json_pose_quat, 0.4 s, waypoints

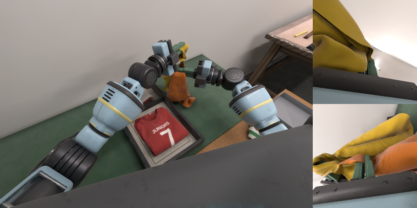R 581 -244 997, 58 81 -9, -3 -9 -100, 4. L 593 -241 1105, 56 -83 3, 28 23 93, 4. Base. Head -15 52. Camera 131 -19 1398, 59 -16 -79, -26 -97 0
{"right": {"position": [0.581, -0.244, 0.997], "rotation": [0.639, -0.705, 0.219, -0.215], "gripper": 0.004}, "left": {"position": [0.593, -0.241, 1.105], "rotation": [0.714, 0.615, 0.323, 0.080], "gripper": 0.004}, "base": [0.000, 0.000, 0.000], "head": [-0.263, 0.909]}

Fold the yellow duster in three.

{"right": {"position": [0.581, -0.244, 0.977], "rotation": [0.633, -0.711, 0.224, -0.208], "gripper": 0.001}, "left": {"position": [0.592, -0.242, 1.111], "rotation": [0.721, 0.609, 0.322, 0.076], "gripper": 0.002}}
